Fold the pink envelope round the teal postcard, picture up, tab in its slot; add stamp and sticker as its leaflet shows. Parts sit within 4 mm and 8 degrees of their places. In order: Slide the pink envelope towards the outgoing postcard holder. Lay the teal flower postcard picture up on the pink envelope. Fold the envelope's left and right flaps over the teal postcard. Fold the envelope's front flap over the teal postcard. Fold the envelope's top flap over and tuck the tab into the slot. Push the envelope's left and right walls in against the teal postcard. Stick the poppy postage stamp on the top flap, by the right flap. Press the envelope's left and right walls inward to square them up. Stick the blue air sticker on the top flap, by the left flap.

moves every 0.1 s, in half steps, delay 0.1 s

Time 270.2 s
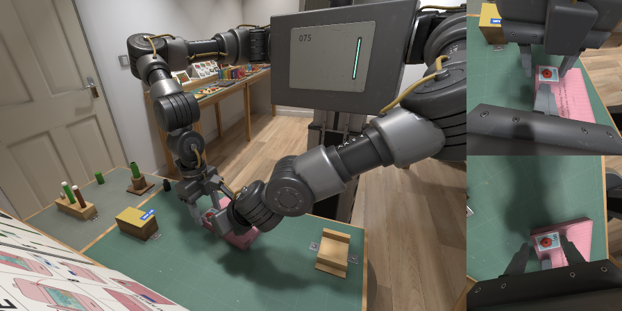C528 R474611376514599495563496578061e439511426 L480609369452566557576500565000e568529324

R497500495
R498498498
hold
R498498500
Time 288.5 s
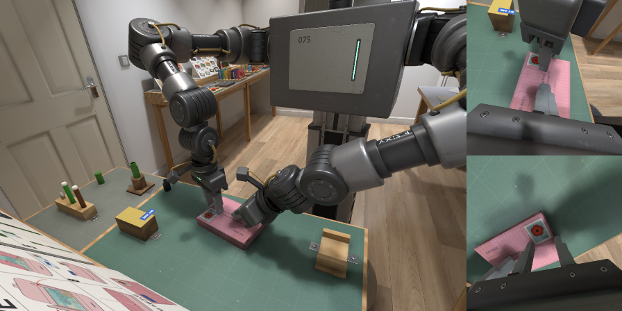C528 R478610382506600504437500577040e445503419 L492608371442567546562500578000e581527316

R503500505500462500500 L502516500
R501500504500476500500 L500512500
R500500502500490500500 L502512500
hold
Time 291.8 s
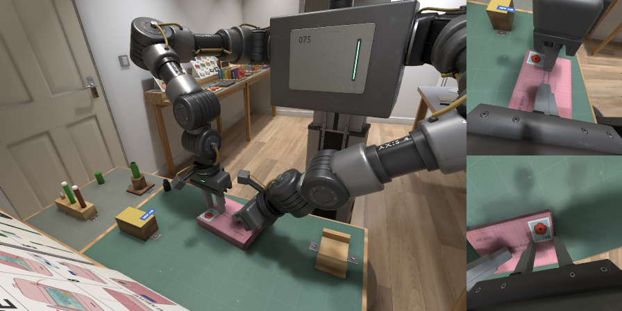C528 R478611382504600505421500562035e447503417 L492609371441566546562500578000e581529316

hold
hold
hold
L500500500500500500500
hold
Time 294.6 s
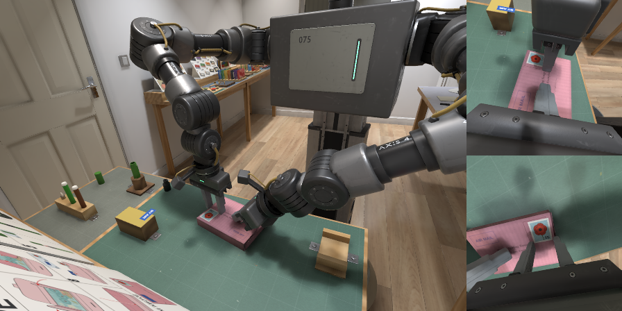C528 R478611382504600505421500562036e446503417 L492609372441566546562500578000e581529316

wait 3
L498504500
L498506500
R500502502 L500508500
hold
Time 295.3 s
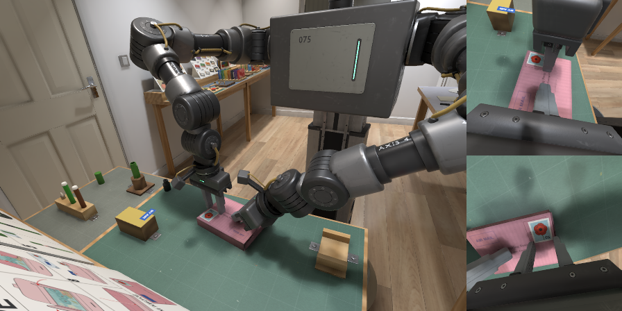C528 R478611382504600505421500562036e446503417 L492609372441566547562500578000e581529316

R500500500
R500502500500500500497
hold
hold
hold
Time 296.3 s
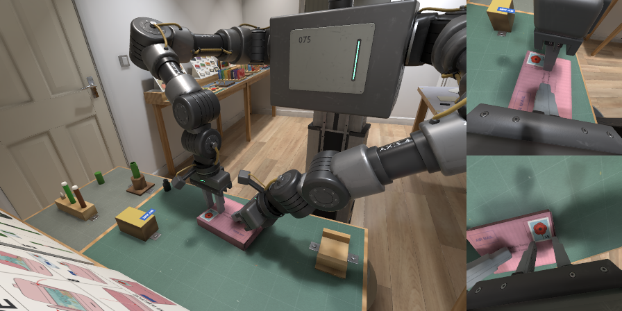C528 R478611382504600505421500562031e446503417 L492609372441566547562500578000e581530316

hold
R500492500500500500469 L500492500
R498482500498500502500 L503484496
R487480504488500508500 L516482487
R476484508479500517500e481492527 L535488475
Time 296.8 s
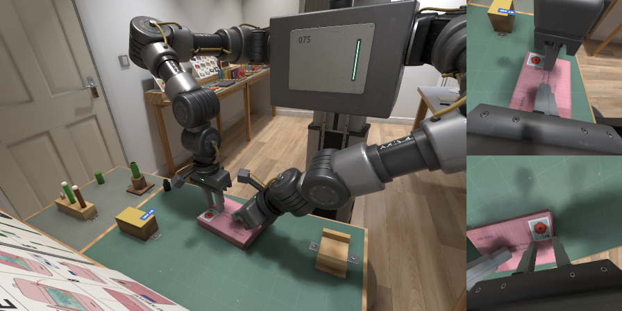C528 R478609382504600505421500562026e446502418 L492608371441566547562500578000e581528316

R466488521474500522500e466506545 L558492459
R461492528472500524500 L573494449500500498500
R465504529472500524500 L576508446
R474516522472500524500e479536527 L564524454498500498500
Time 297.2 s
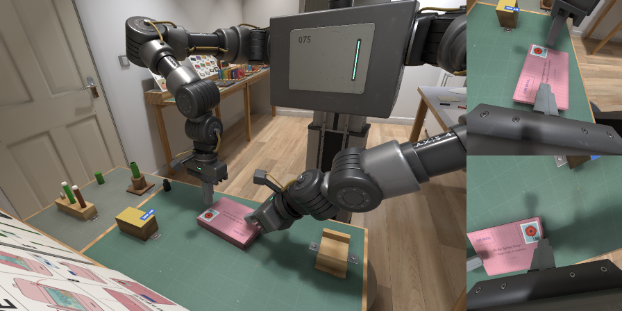C528 R472607386491599488421500562000e441502426 L502606364441566546562500578000e592525311

R486524510472500524500e488558508 L539538470
R496526497474500522500 L512540490
R506518489482500513500 L488532508500498498500
R512512490 L479518515
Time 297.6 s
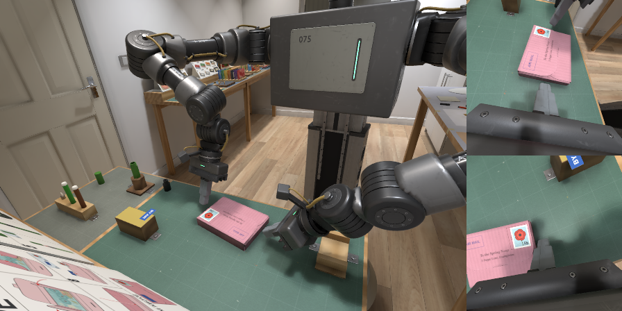C528 R469610388476592470421500562000e438510428 L511612358442567546562500579000e600528309

R512504492 L482506513
R509502493 L490502511
hold
hold
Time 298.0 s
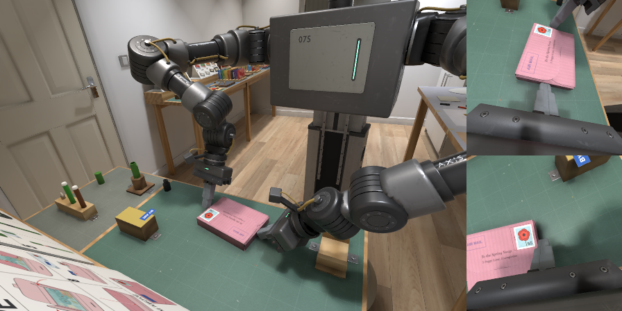C528 R470612386474591467421500562000e440513425 L507614360442567545561500579000e596530310

hold
hold
hold
L498498500
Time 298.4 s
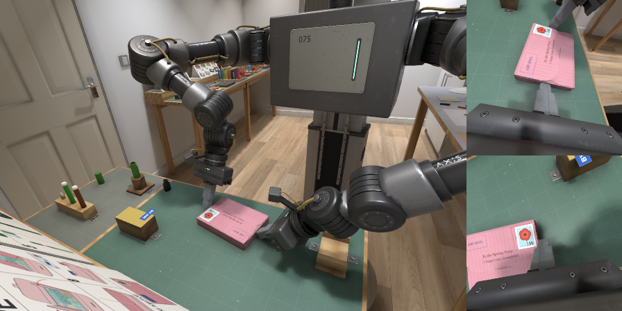C528 R471612386474591467421500562000e441513424 L507614360442567545561500579000e596530311

L498498502
hold
hold
hold
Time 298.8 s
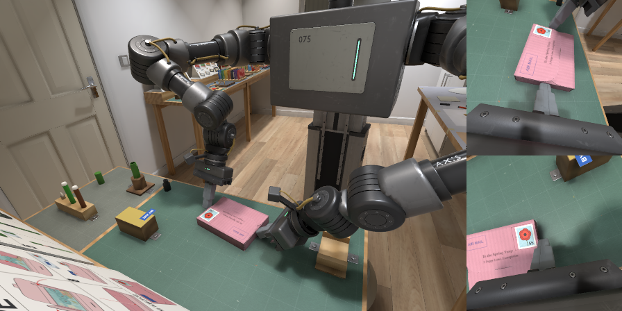C528 R471612386474591467421500562000e441513424 L507614361442567545561500579000e596530311

hold
R495492503 L507494495
R488480508500498500530 L514488488500502500540
R480456513504494499500 L523472484500504500540
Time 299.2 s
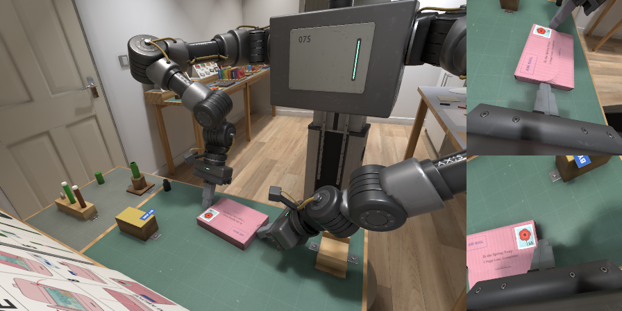C528 R470611386474591467421500562000e440512424 L508613360442567545561500579000e596530310

R473436516507490497500 L528456480500508500540
R458430507509488495500 L541442474500510500540e541446483
R442442496509486493500 L554436470500512500531e552438482
R420460479509486493500 L571436465500510500500e568436481
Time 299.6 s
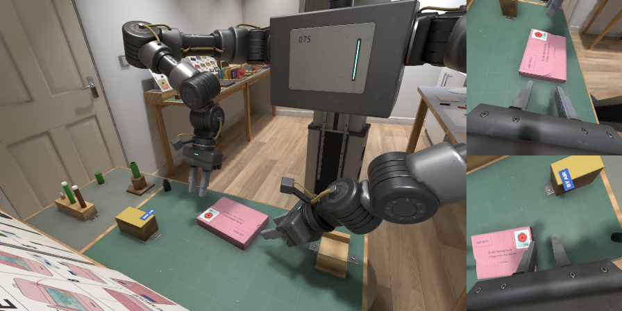C528 R464599388478593469417499556030e435503434 L515604356444567548565500576051e602523308

R406476468509486493500e480484559 L581438463500510500500e584444484
R403488461509488495500e487492538 L585446464500512500500e595466490
R405492460507488495500e492500521 L583452463502512500500
R420506466507488495500e497508504 L572464469502512500500
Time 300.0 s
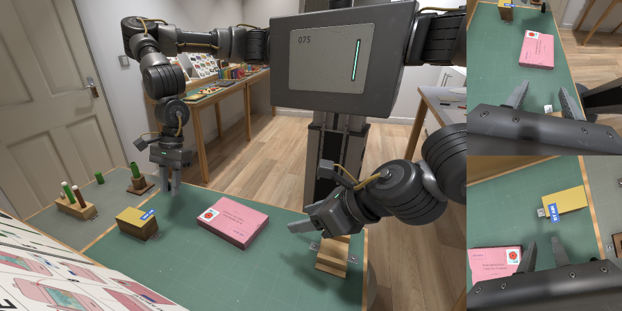C528 R445595382485595473412499548030e431499447 L530593349447567552571501571060e619512305

R436516473507488495500 L557470477500510500500
R462516486505492497500 L532482489
L513492496
L504500499500502498500
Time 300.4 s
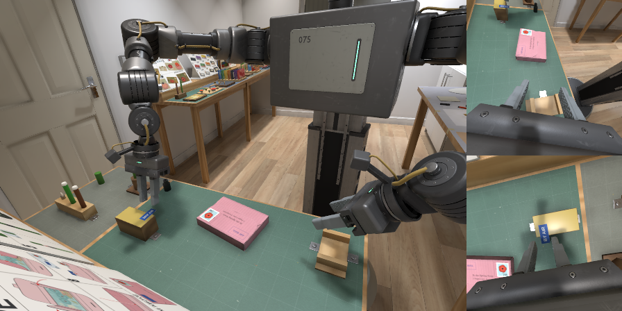C528 R435597377489597477409500542030e431500446 L540587345450567555574500567060e630508305

hold
L500500500
hold
R500504500
R498522498500504500500
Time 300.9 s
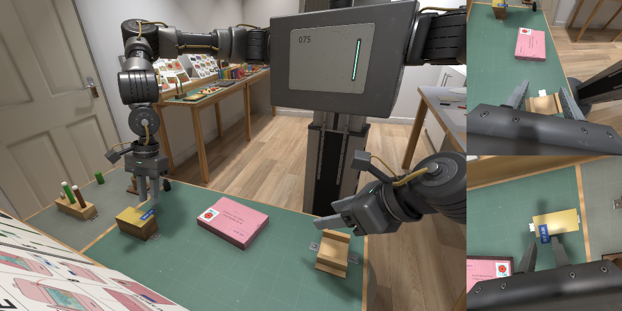C528 R435597377489597476409500542030e431501446 L540588345451567555575500567060e630507305

R497542495500508500500
R497544495
R498532498
hold
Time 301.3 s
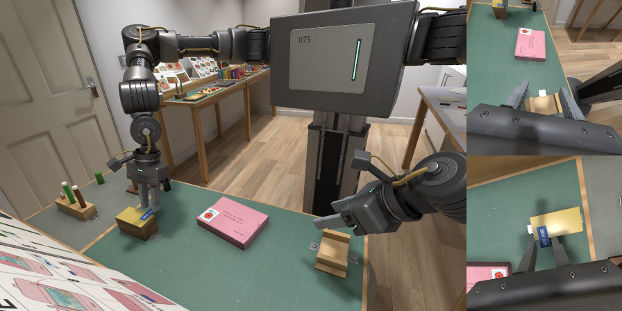C528 R434603376488597477411500546030e431505444 L540588345451567555575500567060e630507305

hold
hold
hold
R500500500500500500488
hold
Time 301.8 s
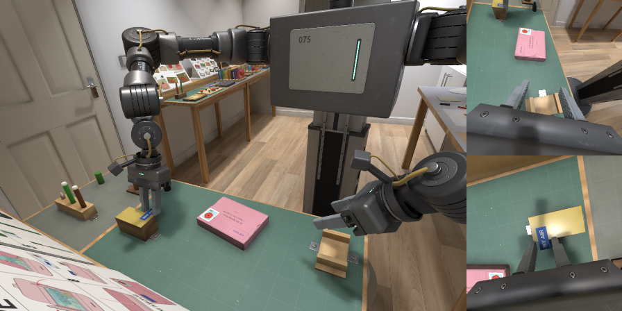C528 R434605376488597477411500546030e431506444 L540587345451567555575500567060e630507305

hold
hold
R500498500
R500494500
R500486498
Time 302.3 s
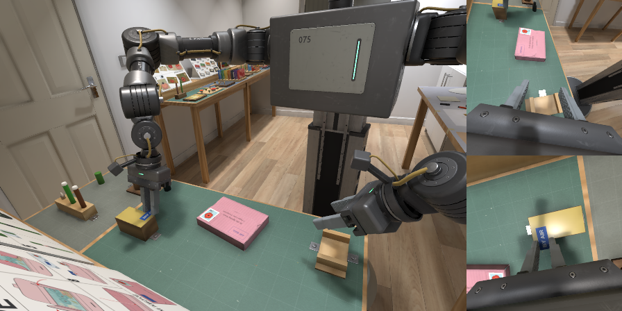C528 R434605376488597477411500546020e431506444 L540588345451567555575500567060e630507305

R498480498
R499472496
R499468496
R498470498
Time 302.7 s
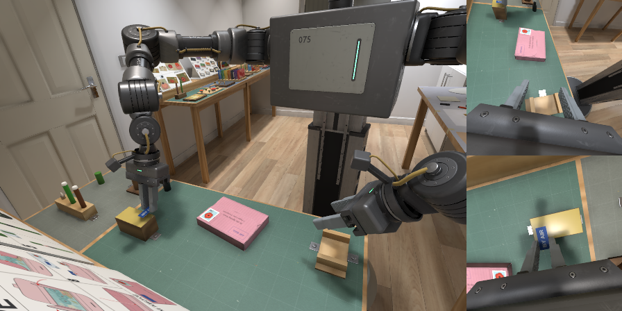C528 R434601376488597477411500546020e431504444 L540588345451567555575500567060e630507305

hold
hold
hold
R507498497500516500500
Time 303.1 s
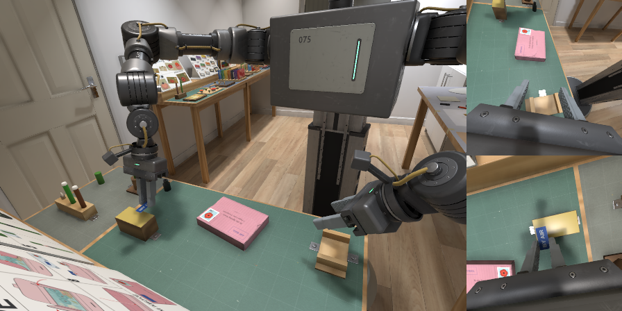C528 R434598375488597477411500546020e431502445 L540587345451567555575500567060e630507305

R515494494500530498500
R526494492500538498500
R532498491502538498500e516494462
R538500488502540498500e519496457
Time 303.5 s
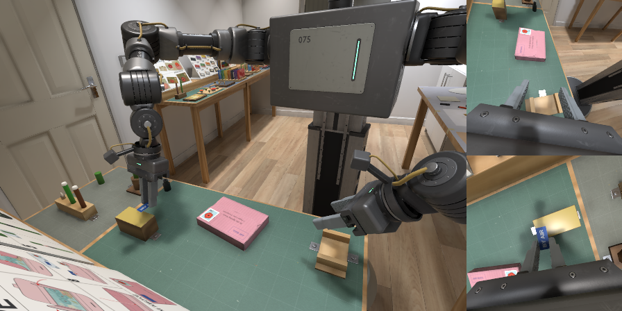C528 R436597375486597479420501560020e432502442 L540587345451567555575500567060e630507305

R543500487500540498500e522500453
R549502484500538498500e524502451
R556502483501538496500
R562502480501538496500
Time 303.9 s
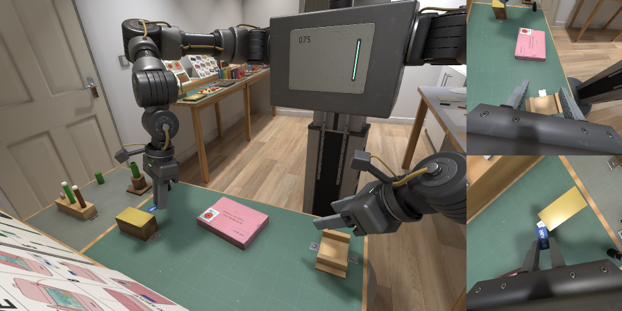C528 R445597372482597484439501579020e436501433 L540588345451567555575500567060e630507305

R568502479501540496500
R575504476502540498500
R579502475502540498500
R581502475502538498500e558490431 L500500500
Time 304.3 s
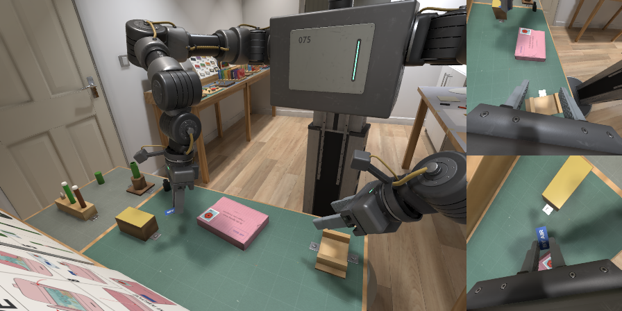C528 R458597368481598490462502593020e443503421 L540587345451567555575500567060e630507305

R582502473500538498500e564486432
R582502473500540498500e565490436
R581504477501540496500e566490442
R577502476501540496500e568488446
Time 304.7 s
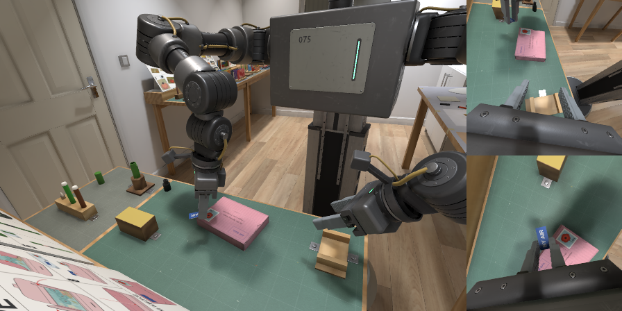C528 R474598363480598496488502599020e456502408 L540588345451567555575500567060e630507305

R571504477500538498500e567486452
R562508482500538498500e555502461
R551514486500540498500e544514469
R538518490501540496500e532522477
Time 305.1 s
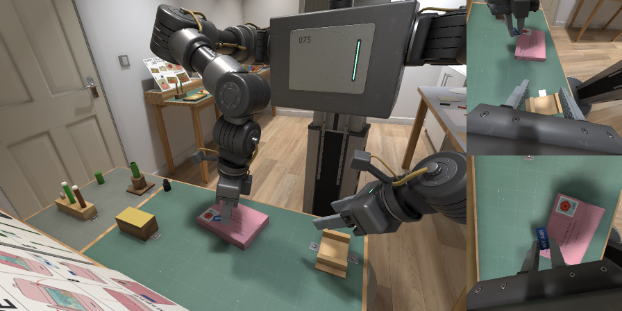C528 R489599358481598501516502599020e469500398 L540587345451567555575500567060e630507305

R528522492501538496500e530518481
R519526495501538496500e523516486
R512528498500538498500e514518490
R506530501498540498500
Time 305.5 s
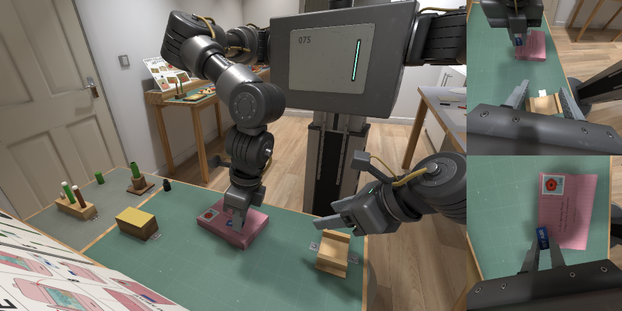C528 R495603357485599507542500591020e475503394 L540588345451567555575500567060e630507305

R502528502500536498500
R500520502500524498500
R500508500
hold
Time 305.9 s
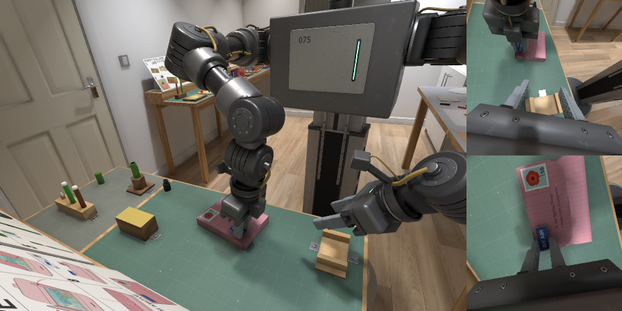C528 R496609357488599510562499579020e475509393 L540588345451567555575500567060e630507305

hold
hold
R498502502
R498504502500498500500
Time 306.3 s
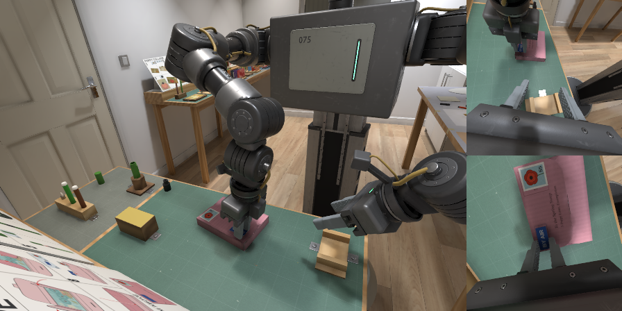C528 R496609357488599510562499578020e475509393 L540588345451567555575500567060e630507305

R500506502
R500506500
R500506500
R500502500500500500507
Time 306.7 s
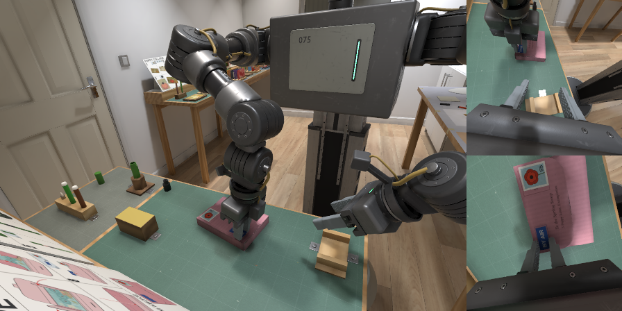C528 R496610357488599510562499579020e475510393 L540588345451567555575500567060e630507305

hold
hold
hold
hold
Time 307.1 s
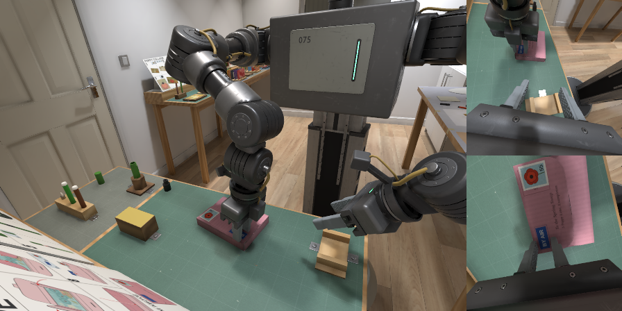C528 R496610357488599510562499579027e475510393 L540588345451567555575500567060e630507305

R500492500
R500486502
R500488502
hold
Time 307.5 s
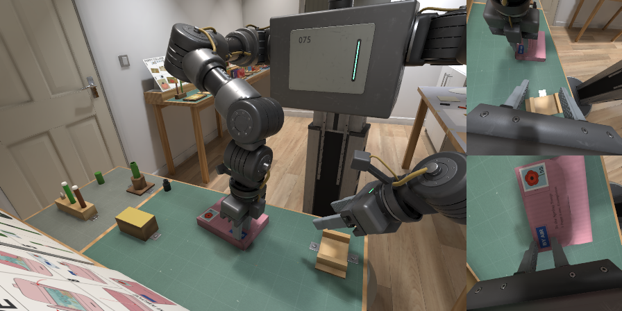C528 R496609357488599510562499579027e475509393 L540588345451567555575500567060e630507305

hold
hold
R500500498495500493473
R500502498488500486500
R498502500485500483500
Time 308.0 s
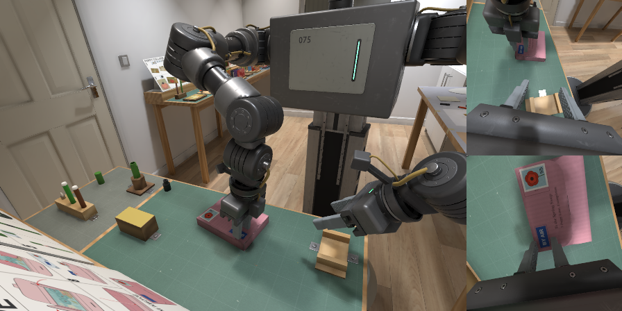C528 R496608357489599509562499579027e474509394 L540588345451567555575500567060e630507305

R498502500487500484500
R500506498492500488500
R500510498
R502514498
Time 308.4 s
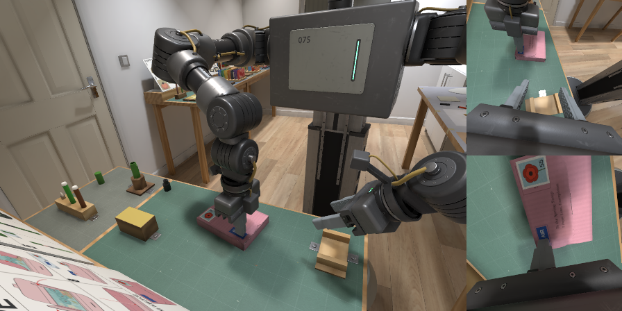C528 R495609357500600501562500579000e465510400 L540587345451567555575500567060e630507305

R500516500
hold
hold
R497500504
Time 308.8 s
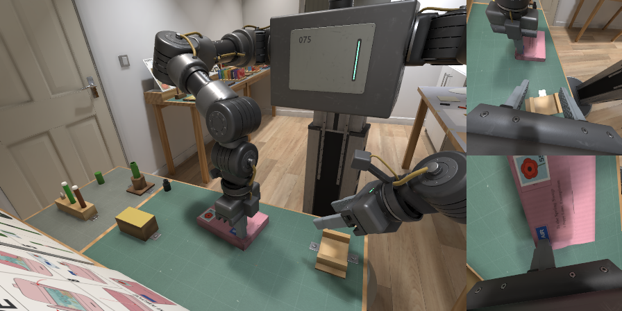C528 R496611356500600500562500579000e465512400 L540587345451567555575500567060e630507305

R495494507
R483492515
R474494522
R477506518
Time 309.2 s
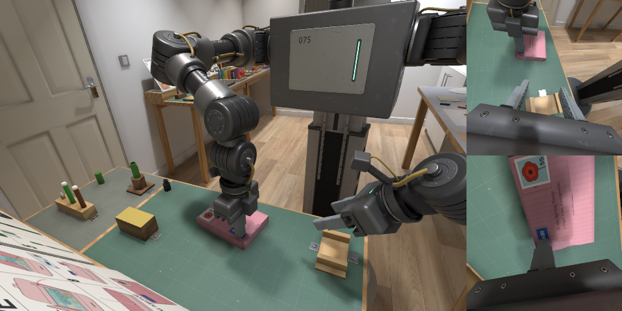C528 R494610358500600500562500579000e463511401 L540588345451567555575500567060e630507305

R486514510e491504507
R495514503e498500500
R498508502
hold
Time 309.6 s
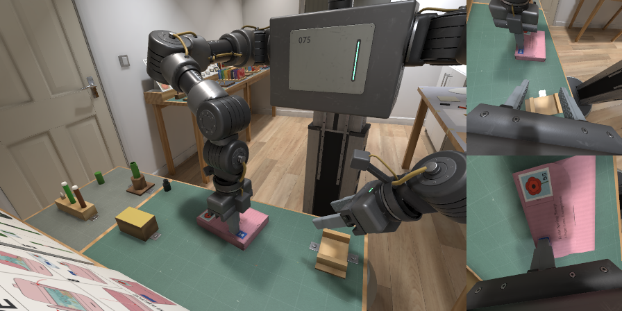C528 R491611360500600500562500579000e460511403 L540587345451567555575500567060e630507305

hold
hold
hold
R497482504500500500540
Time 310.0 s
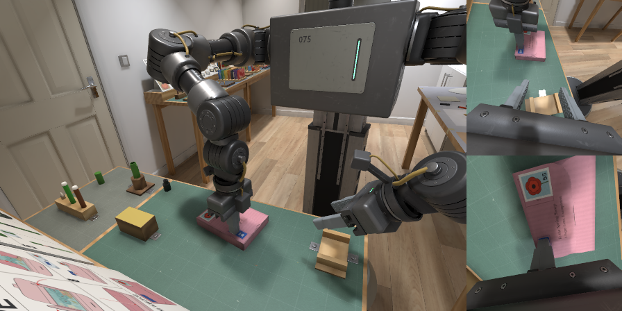C528 R491611360500600500562500579000e460510403 L540588345451567555575500567060e630507305

R496456512500500500540
R493434529500500500540
R491430553500500500540
R487434575500500500540
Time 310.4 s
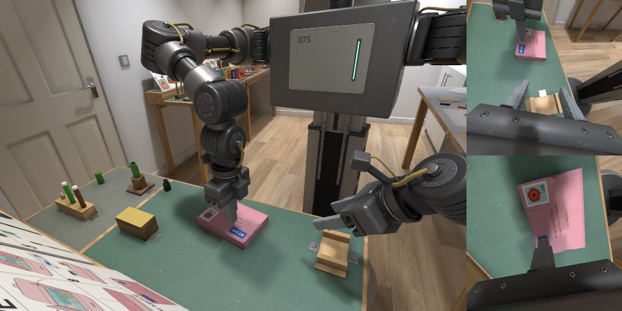C528 R490602364500600500562500579000e458505405 L540588345451567555575500567060e630507305

R484442584500500500540
R484454581502500500540
R487464567502500500537
R493478541
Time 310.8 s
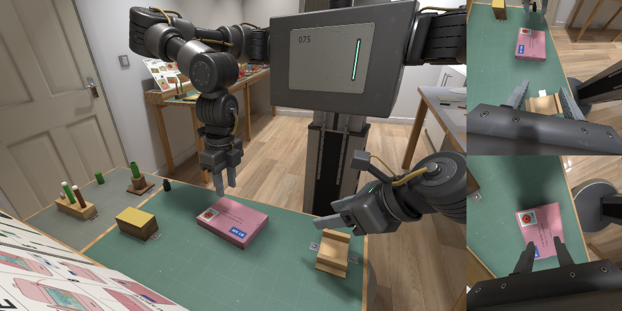C528 R487591379500600499562501579045e448496416 L540587345451567555575500567060e630507305

Re494486511
hold
hold
hold
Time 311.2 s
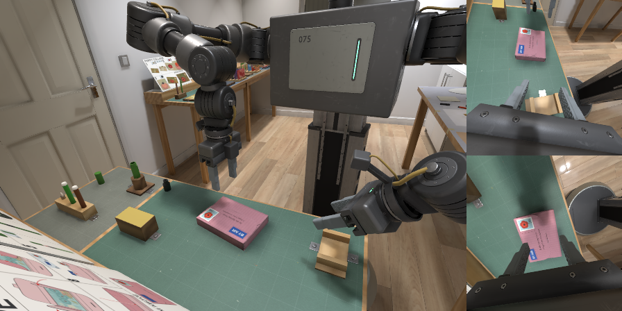C528 R487589383500600500562500579060e446493420 L540588345451567555575500567060e630507305

hold
hold
hold
hold
